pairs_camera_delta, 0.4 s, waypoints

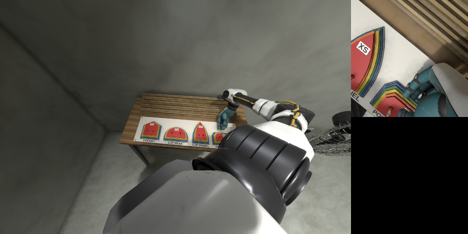R 303 70 769, -20 98 -9, -12 7 99, 21, tips 15 31 124, 21 63 126, 3 70 126, -13 64 121, -27 66 109. Base. Head -37 55. Camera 727, 0 -57 -82

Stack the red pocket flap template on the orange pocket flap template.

position x=-56 y=-42 z=-17 rotation rx=+0.0 ry=+0.0 rz=-0.1 grip=-3 thumb thumb_x=+0 thumb_y=+0 thumb_z=+0 index index_x=+0 index_y=+0 index_z=+0 middle middle_x=+1 middle_y=-5 middle_z=+0 ring ring_x=+0 ring_y=-1 ring_z=+0 little little_x=+0 little_y=+0 little_z=+0 | base forward=+0 left=+0 turn_left=+0.0
